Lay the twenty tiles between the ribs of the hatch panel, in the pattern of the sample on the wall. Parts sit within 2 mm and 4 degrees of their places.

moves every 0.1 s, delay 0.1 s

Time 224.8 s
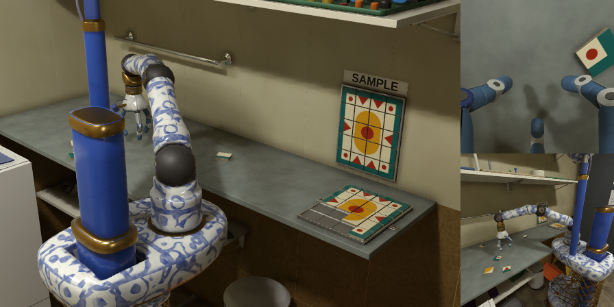C523 R415694759500600500466501594068t500458647i536521647m464521647e446625685

B491499500
B477498500
B461497500
B450497500
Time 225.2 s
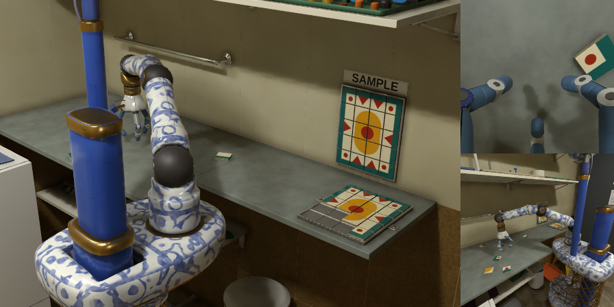C523 R411694755500600499466500594068t500458647i536521647m464521647e440625679

B445496499
B445496499
B451496499
B462497500
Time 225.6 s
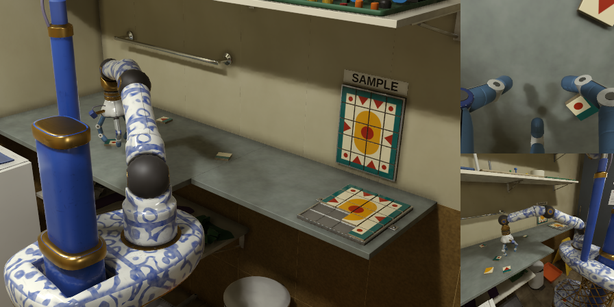C523 R396694739500600500466500594068t500458647i536521647m464521647e425625662

B477498500
B491501500
B498507500
B500515500
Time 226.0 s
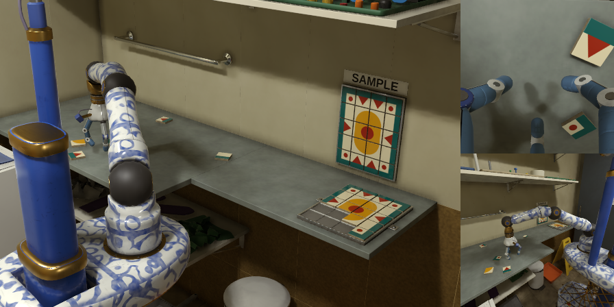C523 R391694733500600500466500594068t500458647i536521647m464521647e420625659

B499523500
B499529500
B498535500
B498539500
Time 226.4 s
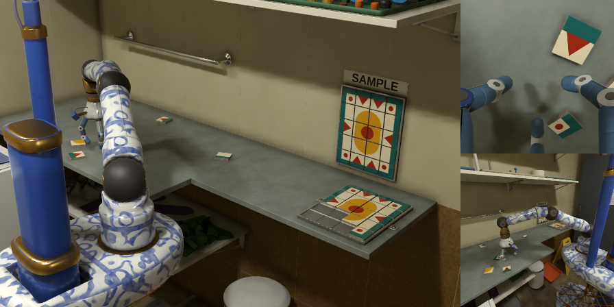C523 R383694740500600500466500594068t500458647i536521647m464521647e412625667

B498542500
B498542500
B498542500
B498539500
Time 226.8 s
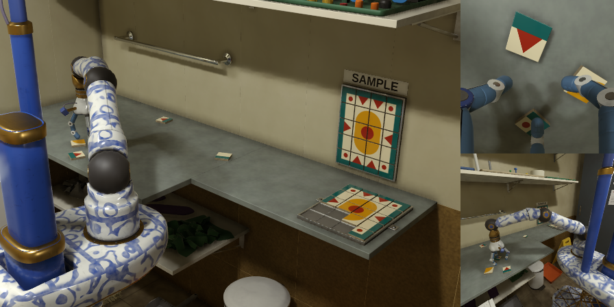C523 R371694752500600500466500594068t500458647i536521647m464521647e400625679

B498535500
B498529500
B499522500
B499514500
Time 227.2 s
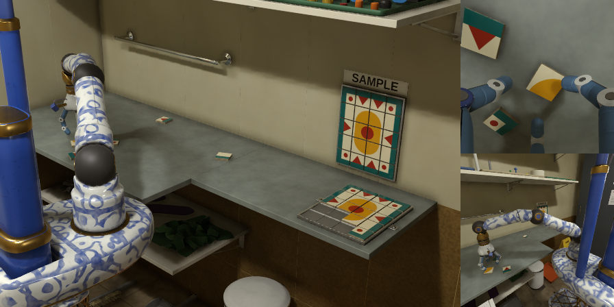C523 R361694761500600500466500594068t500458647i536521647m464521647e391625687

hold
hold
hold
hold
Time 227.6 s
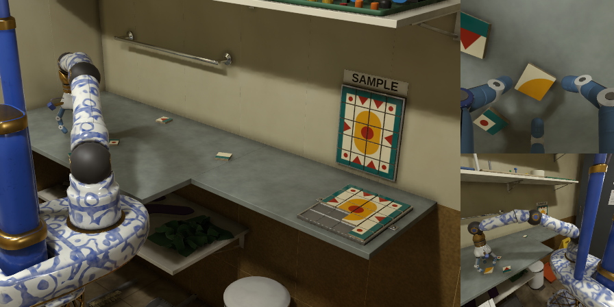C523 R359694763500600500466500594068t500458647i536521647m464521647e390625688

hold
hold
R502510497
R503521495501501501500
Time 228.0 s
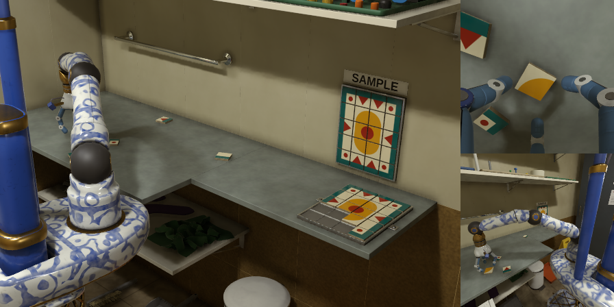C523 R359694763500600500466500594068t500458647i536521647m464521647e390624688

R503523496
R502518499
R500513500
R500509500
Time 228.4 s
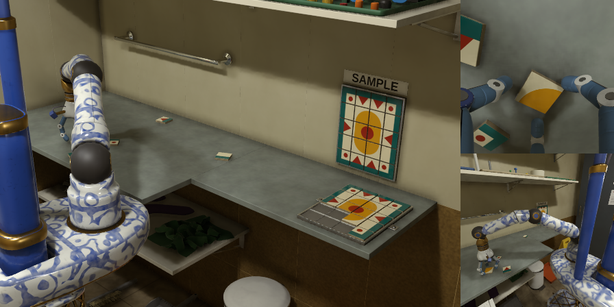C523 R360703762499600500467499594068t500458647i536521647m464521647e391624688

hold
hold
R500502500
Rt500503500i498499500m502498500
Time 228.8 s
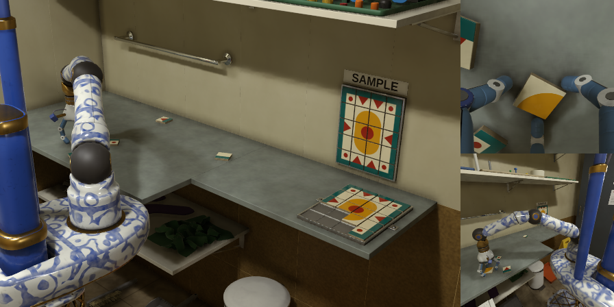C523 R360704762499600501467499594068t500458647i536520647m464521646e391624688

Rt500509500i493496500m507496500
Rt500512500i489494500m510494500
Rt500512500m510494500
Rt500512500i496498500m504498500
Rt500500499i496498499m504498499
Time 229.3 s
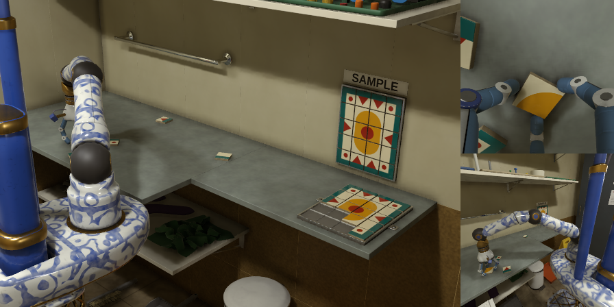C523 R360704762499600501467499594052t500470647i531517647m469517647e391624688

Rt500502498i491496497m509496497
Rt500503497i488493496m511493496
Rt500505498i489495497m511495497
hold
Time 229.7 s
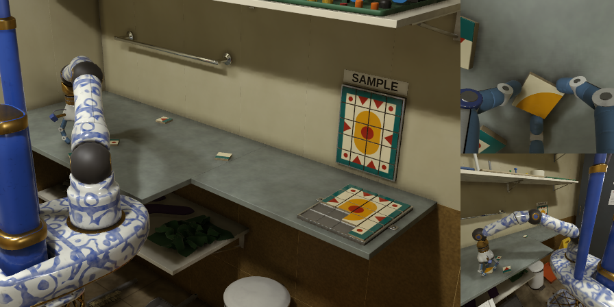C523 R360704762499600501467499594051t500470646i531517646m469516646e391624688

hold
R501496499
R502490498
R507483496500501499500
R514479493500502499500
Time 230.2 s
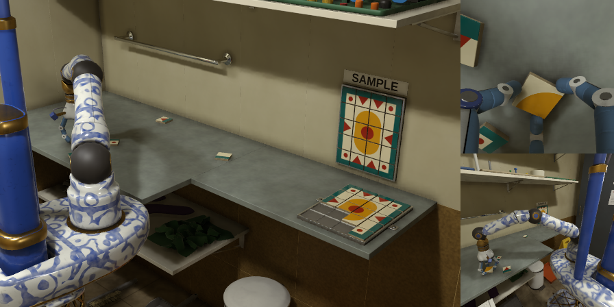C523 R361701761500600501468499595050t500470646i531516646m469516646e392622687

R525479488499504499500
R536483483499506500500
R548489476500507499500
R557494471500508499500
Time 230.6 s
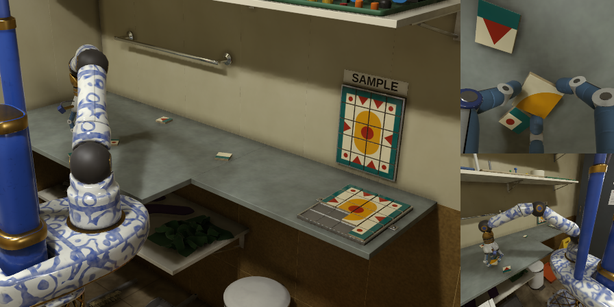C523 R376694754501600501475499597050t500470646i531516646m469516646e401609680

R560497469499508499500
R560499469499509499500
R560499468499509498500
R561499468499509498500
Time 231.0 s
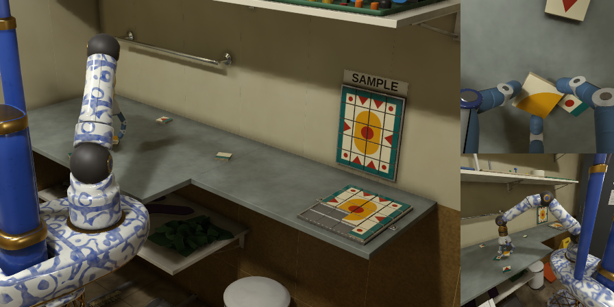C523 R400694742502600501487499599050t500470646i531516646m469516646e411597669

R560499468499509499500
R559499468500509499500
R559499467500509498500
R559499467500508498500
